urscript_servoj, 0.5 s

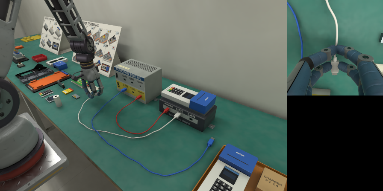R joints -26 33 126 1 22 -72, 662 190 50, -2 0 -100, -12 99 0, 0, tips 18 -2 146, 18 7 147, -18 12 145, -18 -14 146. Torso joints 427. Base. Camera 300 -528 525, 59 59 -55, 68 -73 -6
servoj([-0.4509, 0.5817, 2.1994, 0.0159, 0.3792, -1.2581])
rq_move(255)
set_thumb([0.018, -0.002, 0.146])
set_index([0.018, 0.007, 0.147])
set_middle([-0.018, 0.012, 0.145])
set_ring([-0.018, -0.014, 0.146])
set_torso([0.427])
set_base([0.000, 0.000, 0.0000])

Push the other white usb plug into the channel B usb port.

servoj([-0.2501, 0.5235, 2.1564, -0.0025, 0.4718, -1.3815])
set_thumb([0.018, 0.026, 0.127])
set_index([0.018, -0.035, 0.116])
set_middle([-0.018, -0.026, 0.121])
set_ring([-0.018, 0.024, 0.121])
set_base([0.000, 0.000, 0.0001])
